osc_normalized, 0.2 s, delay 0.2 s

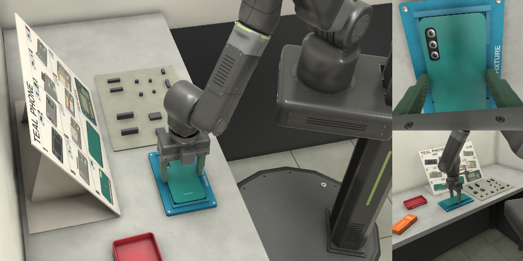R 381 339 25, 0 0 -100, -91 -41 0, 74. Camera 285 1229 1060, 6 -71 -71, -99 -14 6

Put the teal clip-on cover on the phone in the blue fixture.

[0.000, 0.000, 0.000, 0.000, 0.000, 0.000, -0.63]
